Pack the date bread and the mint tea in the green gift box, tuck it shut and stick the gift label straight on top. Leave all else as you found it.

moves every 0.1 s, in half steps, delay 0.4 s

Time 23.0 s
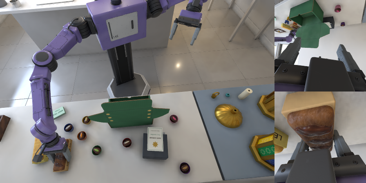C558 R394688272505588453600500509062e377621378 L547609390463566434585495447094e594598502

R509404524498504499500e462470522 L568454452444482464500
R516398547497512497500 L570448452441484460500
R528402574494524493500 L569440454439486455500
R535412597494536489500 L567434458438490452500
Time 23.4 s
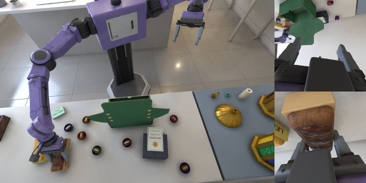C558 R394680272505588453600500509062e376617379 L554605384474556421587478456094e594600503

R545422610493544486500 L565426463440492449500
R551428617495548487500 L561422466440496447500
R555434617497550488500 L553418469440500443500
R559438618499552488500 L545414472442502439500
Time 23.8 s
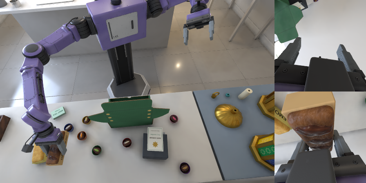C558 R397665281502587450600497499062e365612386 L565597376491532406581447475094e594603505

R563444618500552489500 L534410478444506435500
R570446617500552489500 L520410485447510432500
R579454612502552490500 L501414492451514430500
R589460606504552491500e535468470 L485428500456516428500
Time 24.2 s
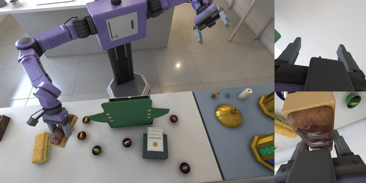C558 R405654300495585448596489473062e357610394 L574584370498501400560420498094e595604504

R590470588507548494500 L474456508462516433500
R588478572506544496500 L471484516471516439500
R588484559508540497500 L472508523473516442500
R599490553507544499500 L477530527475518438500
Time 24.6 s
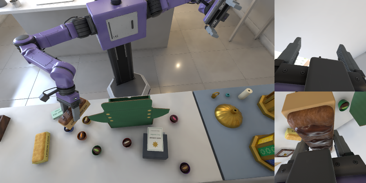C558 R417646318486586451583484447062e358607394 L575570368486476404526406520094e596606501

R615496547509548500500 L481556529476520430500
R630504538511554500500e647428446 L490576528479524425500
R638512529510556502500e664440451 L502592525482524422500
R639522518512556503500e677458461 L514598522488526420500
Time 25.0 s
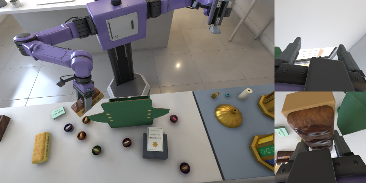C558 R431643328477588459568485428062e369599387 L570569371468469410496406533094e597614499

R636532510511556505500e686478472 L523602517494524421500
R629546505512558508500e690502482 L531602514498524420500
R617560502511556509500 L537600510504522423500
R590570501509546509500 L547600508508520424500
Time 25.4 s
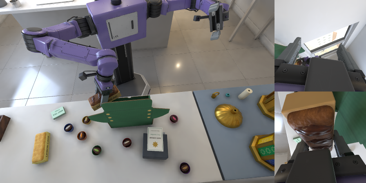C558 R452645333465590473543490410062e394588378 L570582375446479418463419546094e596616501

R557570499506532505500 L553598504512520424500
R527550499504518502500 L558592502516518426500
L560588498519516428500
L565582496521512428500
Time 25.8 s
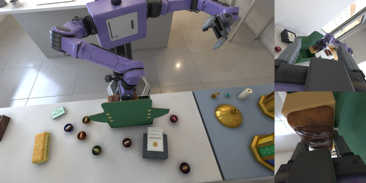C558 R472653334455589492514498401062e423590376 L576599377433505426439441552094e597616497

L572580495524510432500
L579574494526508433500
L583570491529506434500
L584564489530506437500
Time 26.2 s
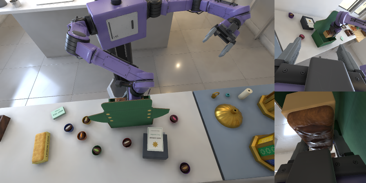C558 R475660334453588497506500400062e429594376 L585613377435539435424464554094e597615490

L583556487531504440500
R499498502 L574546487528502447500
L560534488523500458500
L538520493515498472500
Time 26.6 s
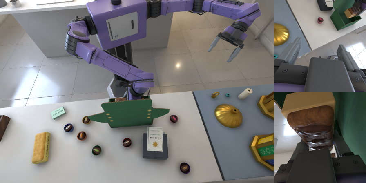C558 R475660334454588497506500400062e429594376 L598625375452569445417485554094e596611481

hold
hold
L500500500501500498500
L500500500e499508497
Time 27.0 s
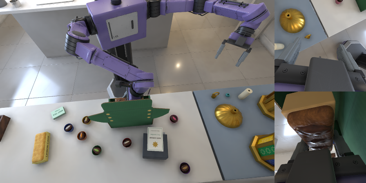C558 R475660334454589497506500400062e429594376 L609632374471585457416498554094e594607472

hold
hold
hold
hold
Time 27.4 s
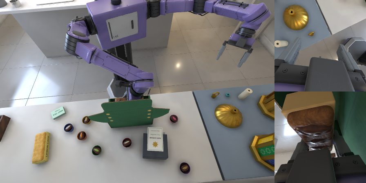C558 R475660334454589497506500400062e429594376 L610632373473587458415500553094e594607472

R500524500
R500550500501500503500
R500576500e507544490
R500588500e509550489
R499592502e503554488
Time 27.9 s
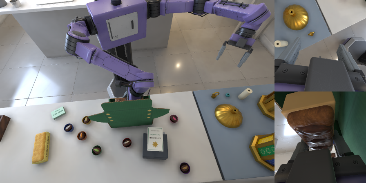C558 R475660334454589497506500400062e429594376 L610632373473587458415500553094e594608471

R498590504
R498574504
R499556506
R500538509
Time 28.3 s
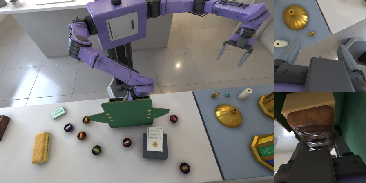C558 R475671334452588498506500400062e431602375 L610632373473587458415500553094e594608471

R501528513
R500518511
R499512506500500500505
hold
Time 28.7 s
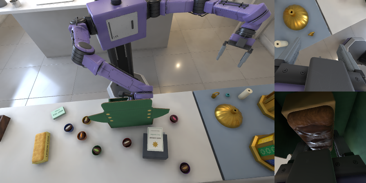C558 R475683334452588497506500400062e432607374 L610632373473587458415500553094e594608471

R500502500
hold
hold
hold
